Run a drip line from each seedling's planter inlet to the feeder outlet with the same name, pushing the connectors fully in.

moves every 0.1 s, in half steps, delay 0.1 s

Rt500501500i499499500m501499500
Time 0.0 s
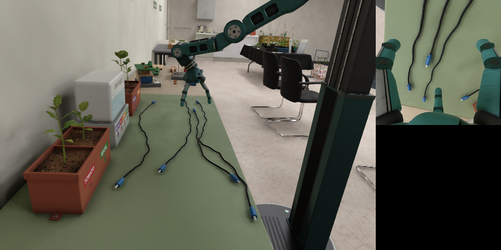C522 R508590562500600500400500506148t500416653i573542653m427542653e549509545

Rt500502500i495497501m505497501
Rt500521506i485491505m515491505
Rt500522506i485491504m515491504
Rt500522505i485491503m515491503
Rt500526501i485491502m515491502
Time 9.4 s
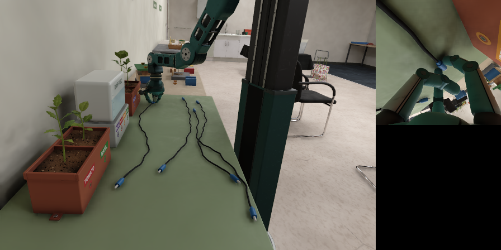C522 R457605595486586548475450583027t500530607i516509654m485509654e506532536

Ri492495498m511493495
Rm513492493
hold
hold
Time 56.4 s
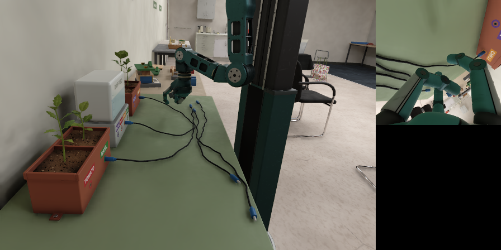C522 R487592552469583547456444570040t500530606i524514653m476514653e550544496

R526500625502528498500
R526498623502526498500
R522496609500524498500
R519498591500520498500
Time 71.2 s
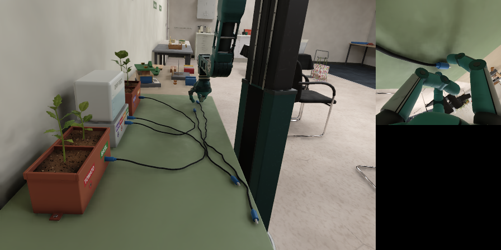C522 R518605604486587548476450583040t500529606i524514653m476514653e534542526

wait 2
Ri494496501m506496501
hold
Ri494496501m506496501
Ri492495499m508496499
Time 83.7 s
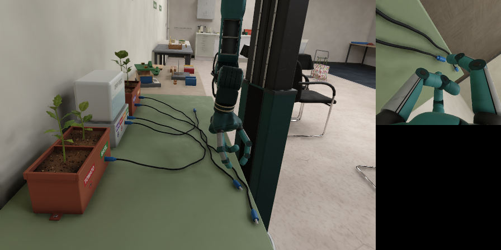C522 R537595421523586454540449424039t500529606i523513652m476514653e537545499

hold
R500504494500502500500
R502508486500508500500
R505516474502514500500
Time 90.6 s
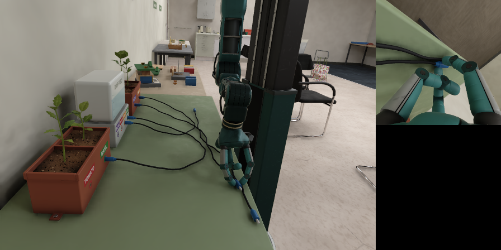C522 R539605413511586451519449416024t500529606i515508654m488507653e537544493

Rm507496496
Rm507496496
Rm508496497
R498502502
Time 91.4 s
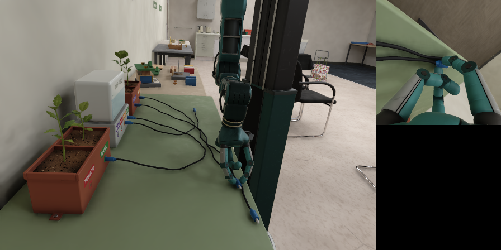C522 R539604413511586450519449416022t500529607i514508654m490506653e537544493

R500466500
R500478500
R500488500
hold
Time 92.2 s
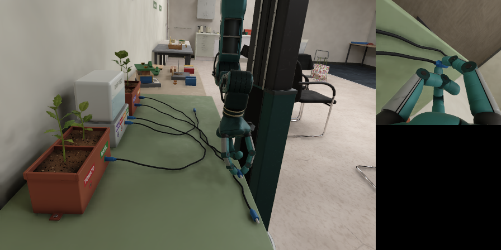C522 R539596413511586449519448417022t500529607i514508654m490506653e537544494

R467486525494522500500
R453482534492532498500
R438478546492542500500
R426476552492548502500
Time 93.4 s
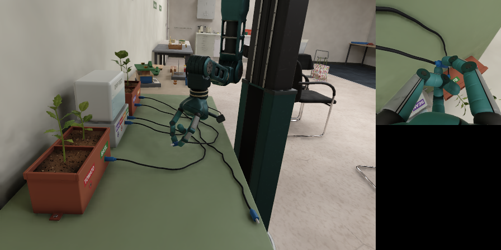C522 R495590443460580456445441441022t500529606i514508654m490506653e543544512

R410508549502556498500
R412514549504556496500
R412516549504554494500
R414520547502548492500
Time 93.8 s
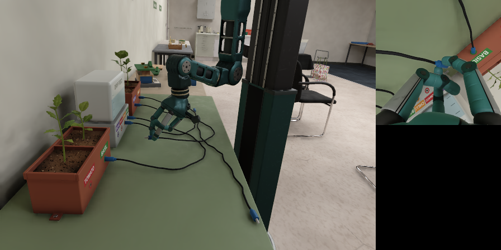C522 R475592455448582477424443468022t500529606i514508654m490506653e539545506

R423524539502536492500
R435526528502522492500
R455520517502510492500
R474514509502502494500
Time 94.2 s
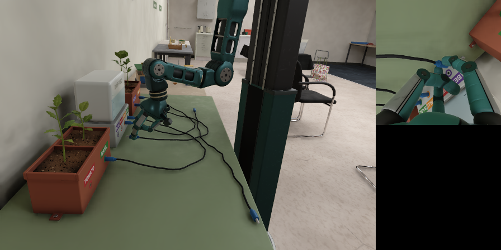C522 R458597464449586493415449490022t500529606i514508654m490506653e529544499

R488508504
hold
hold
hold
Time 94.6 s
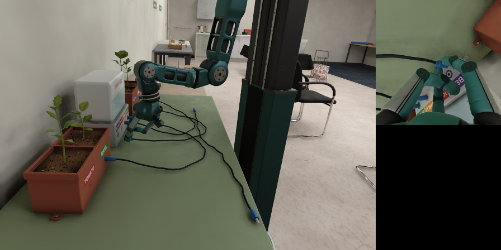C522 R454599465452587494413451490022t500529606i514508654m490506653e525544498

R498498506
R494496512
R491494518
R491492520
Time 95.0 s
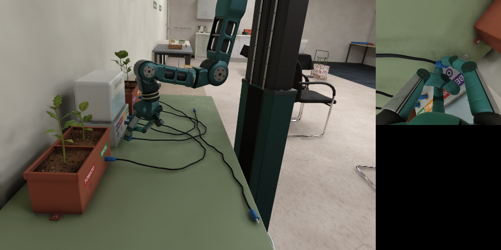C522 R454599466452587494413451490022t500529607i514508654m490506653e525544498

R491494518
R494496514
R490498506
R488500502
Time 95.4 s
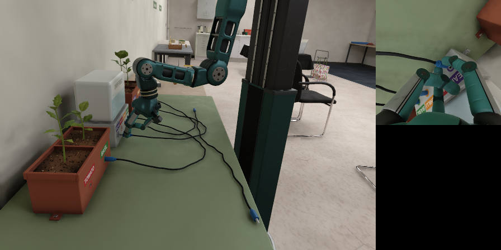C522 R452597470452587494413451490022t500529606i514508654m490506653e524544499

R486500500
R486498500
R486498500
R484500499
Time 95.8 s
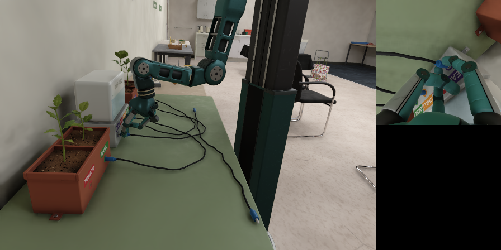C522 R449597470452587494413451490022t500529607i514508654m490506653e522543498

hold
Rt500500498m499501500
R490500500t500500499m498501500
Rm498501500
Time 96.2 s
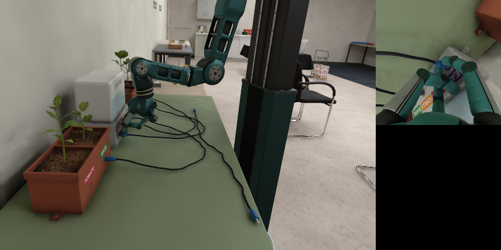C522 R448597470452588494413452490022t500529606i514508654m490506653e521543497

Rt500500501m500500499
R488500500m502499499
R484500499m505497498
R480500499
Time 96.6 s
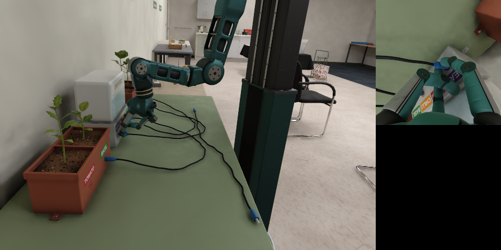C522 R448597470452588494413452490022t500529606i511507653m487508653e520543497

R476500501
R474500499t500499498m504498500
R476500499m506497500
Rm507496500
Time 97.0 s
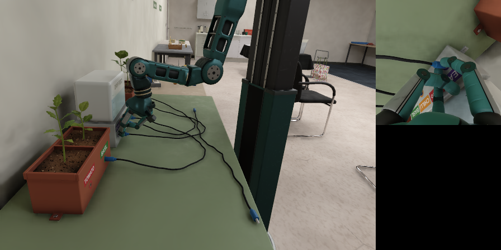C522 R446597470452588494413452490021t500529605i511506652m488507653e519542497

Rt500500501m507496499
Rm507496498
R490504500t500501502m507496496
R496502500
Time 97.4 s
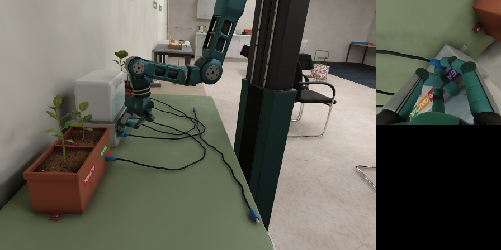C522 R446597470452588494413452490019t500529605i512507653m490506654e518542497

R502502498
R504502498
R506500500
R506500500t500499497m499500498
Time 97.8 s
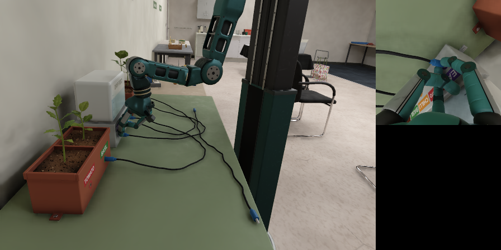C522 R446597470451587494413451490020t500530606i512507653m490506654e520543497

Rt500499498m497502499
Rm496502499
Rm499501498
Rt500500501i506504499m494504499
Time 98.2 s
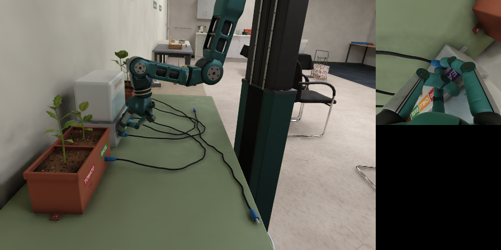C522 R447597470451587494413451490021t500529604i511506653m487508653e520543497

Rt500501502m492505501
Rt500501501m492505501
Rt500500498i508504500
R500500498i508505501m497502500
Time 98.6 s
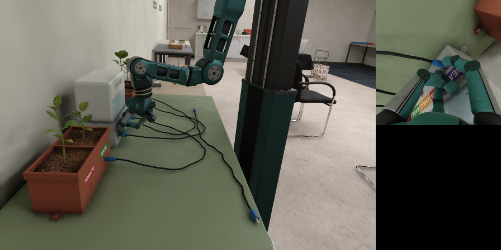C522 R447597470452587494413451490031t500529606i516509652m480512653e520543497

Rt500499498
Ri503502501m497502500
Rm497502500
Rt500500501m496502500
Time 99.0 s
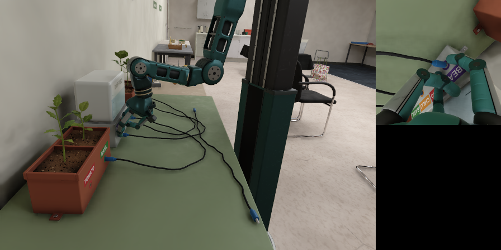C522 R447597470452587494413451490039t500529603i524514653m477513652e520543497

Rt500500502m497502501
Rt500501502
Rt500501502m498501502
Rm499500502
R500500500t500500501m501500501
R506502500500502500500m502499501
R512506498500506500500m502499499
R520508499500508502500m501499499
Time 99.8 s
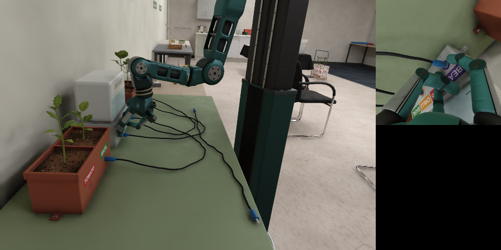C522 R448597470451587495413451491040t500530606i524514653m476514654e521543497

R524508501500510502500m500500499
R520508501500508502500
R510504500
R504502500500502500500
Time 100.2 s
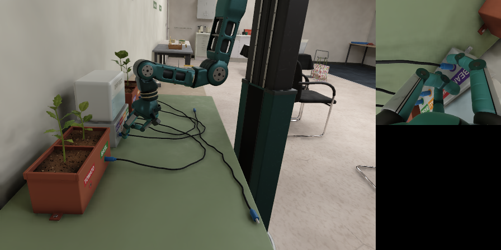C522 R452599470450586498414450496039t500529606i524514653m477513653e525544499

hold
hold
hold
Ri494496501m506496501
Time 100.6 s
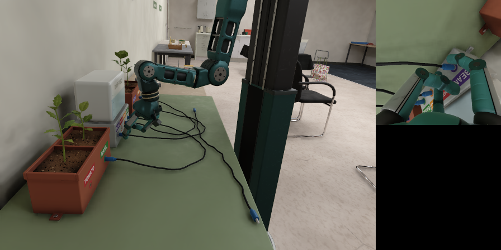C522 R452599470450586499414450497039t500529606i524514653m477513653e526544499

hold
Ri494496501m506496501
Ri494496501m507496500
Ri493496500m508495499
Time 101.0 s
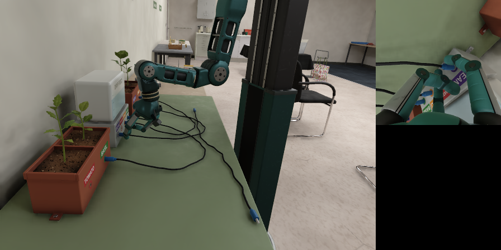C522 R453599470450586499414450497031t500529606i518511654m482510654e526544499

Ri492495499m509495498
Ri492496498
Rm506496498
Ri493496497m509495497
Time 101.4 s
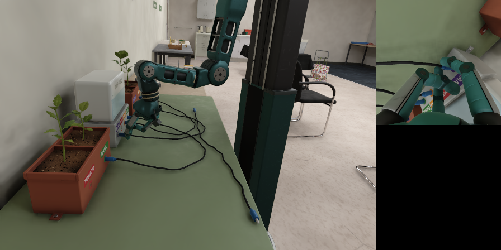C522 R452599470450586499414450497019t500529607i511506654m489506654e526544499

Ri490494495m511494495
Ri487493493m512493494
Rt500499497i487492492m513492492
hold
R502498498i487492492
R500496498
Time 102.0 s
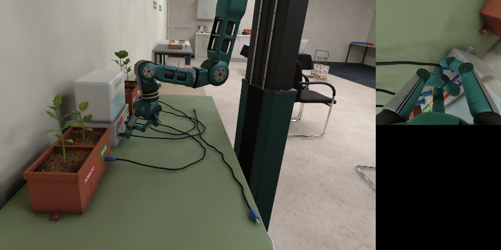C522 R452599470450586499414450497017t500529604i510506654m491505654e526544499

R496498498
R490498498
R486498500
R482496499t500501501i497498498m502499498
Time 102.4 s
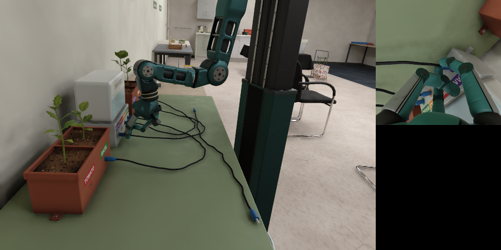C522 R452599470450587499413450497017t500528604i510506654m491505654e525544498

R476496497t500501502i494497497m504498497
R472498497i492495496m505497496
R472498499t500499498i490494495m508496495
R472496499i489494495m510494495
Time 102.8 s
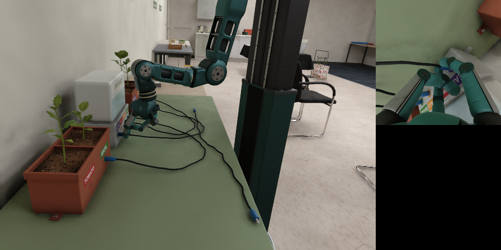C522 R451599469451587499413451497018t500529605i510506653m491505652e523543498

R472496499m509495497
hold
hold
R482498499
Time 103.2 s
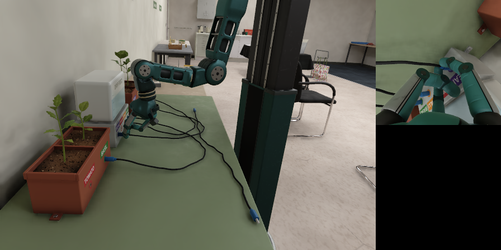C522 R451599470451587499413451497017t500528603i510506653m491505653e522543497

R494498500
R500500500
R504502500
R504500500t500501502i495497497m504498498
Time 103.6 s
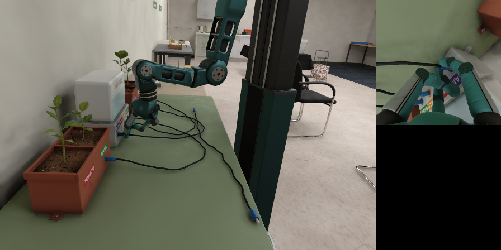C522 R451599470450587499413450497017t500528603i510506654m491505654e524544498

Rt500500499i493496496m506497497
Ri491495494m508495495
Rt500500499i489493493m510494494
Ri505503499m495503499
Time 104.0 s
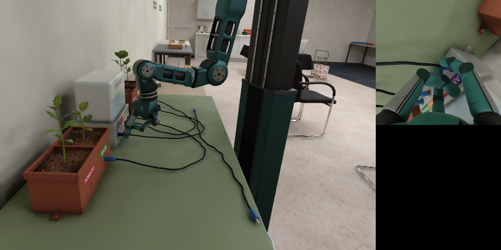C522 R451599470450586499414450497017t500528602i510506654m490506654e524544498

R502500500i506504500m494504500
Rt500500501i506504499m494504499
Rt500500502i507504500m493504500
Ri508504500m492504500
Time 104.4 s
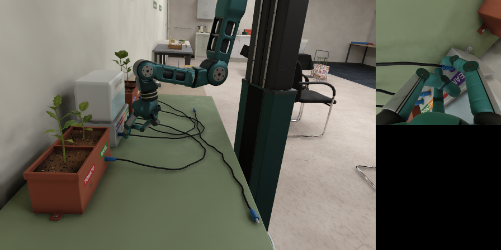C522 R452599470450586499414450497026t500529603i516509653m485509652e525544498

Rt500501502i507504500m492504500
Rt500501502m495503500
hold
Rt500500501
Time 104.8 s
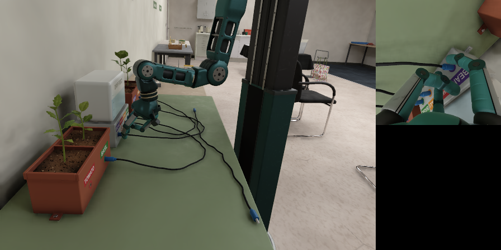C522 R451599470450587499414450497039t500530606i523513653m477513653e525544498

hold
hold
R510492500500500502500
R522484499500498506500
R540476489500492508500
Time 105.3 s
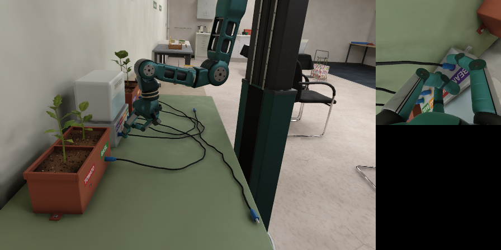C522 R453597469449586498414449497039t500529607i523514653m477513653e526544499

R557472476500486510500
R574476454498474508500
R584482437498462506500
R588486427498456504500
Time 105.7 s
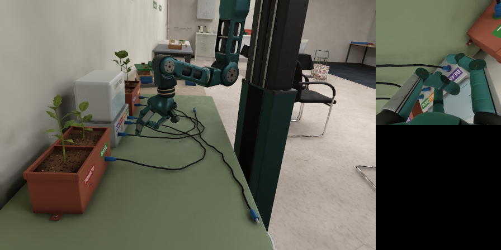C522 R467592462444582489419443485039t500529607i523514653m477513653e535545503

R587492423498456502500
R585496419498456502500
R585498417498456502500
R585500415498456500500
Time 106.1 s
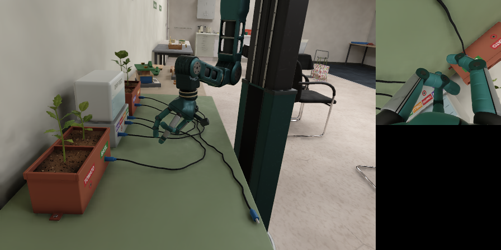C522 R486590444449581471430441460039t500529607i523514653m477513653e540545507

R585500415498456498500
R583500415498456498500
R583500415500456498500
R583498413500456498500
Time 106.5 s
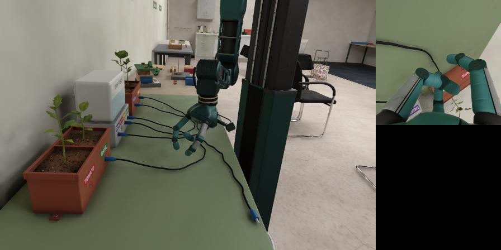C522 R505590425461580456446441440039t500529607i523514653m477513653e537545504

R583498413502456498500
R583500413504456496500
R581504415504458496500
R579510415506458496500
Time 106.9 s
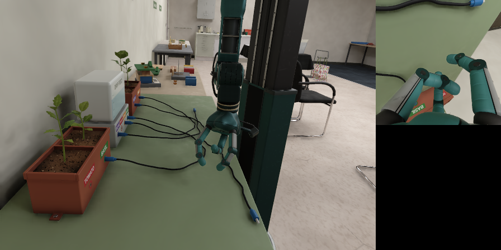C522 R523590406478582447468443424039t500529607i523514653m477513653e536544490

R577514419508458496500
R568516428508464498500
R554516442506470498500
R537512459506478498500
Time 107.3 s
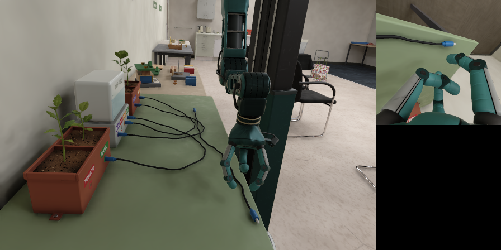C522 R540594389494585448491448415039t500529607i523514653m477513653e539539472

R523506475504486500500
R510502488
hold
hold
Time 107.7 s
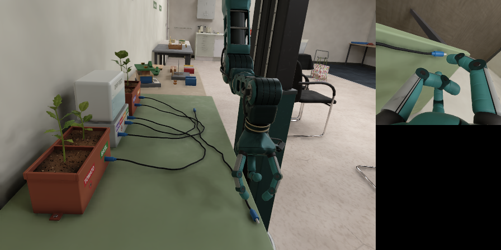C522 R544595384499587450498450413039t500529607i523514653m477513653e540535464

hold
R500504498500496500500
R500510496500492500500
R498518494500486500500
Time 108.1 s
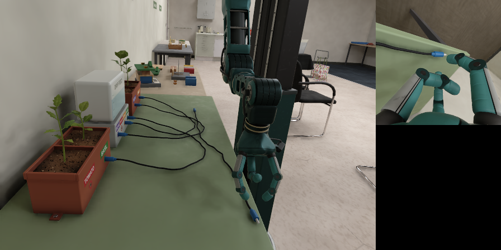C522 R544596384500587450500450413039t500529607i523514653m477513653e540535464

R496526492500482500500
R498534492500484500500
R498538494500488500500
R498530498500492500500
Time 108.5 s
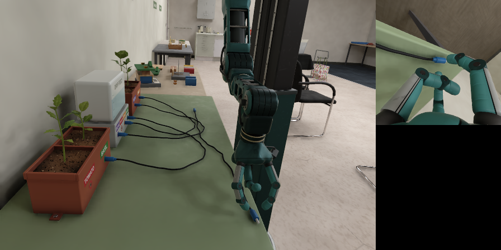C522 R544601383505587450509450414039t500529607i523514653m477513653e540533462

R500518500
hold
hold
hold
Ri494496501m506496501
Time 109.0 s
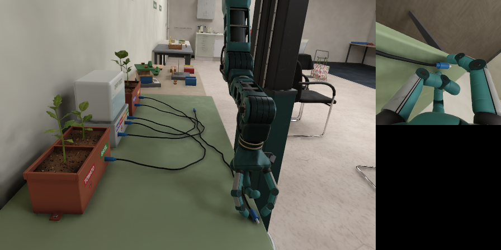C522 R544605382507587450512450414039t500529607i523514653m477513653e540533460

hold
Ri494496501m506496501
Ri492495499m508495499
Ri492496499m507496499
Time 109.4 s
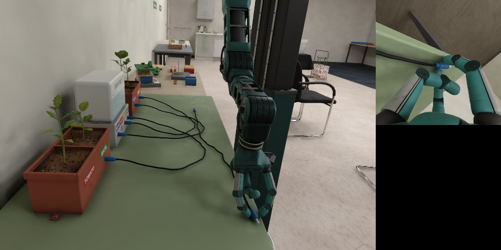C522 R544605382507587450512450414030t500529607i517510654m483510654e540533460

hold
Ri494496498m506497498
Ri491495497m508495497
R498502500i489494495m510494496
Ri488493494m511494495
Ri487492493m512493494
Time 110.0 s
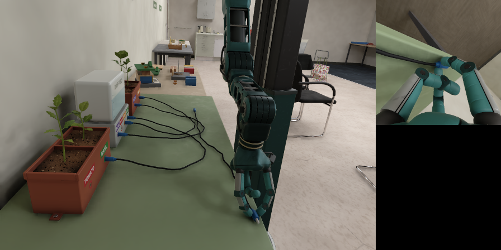C522 R544605382507586450512450414022t500529607i512507654m488507654e540533460

Rm513493493
hold
R500494500500500500500
R500484500
R500468500
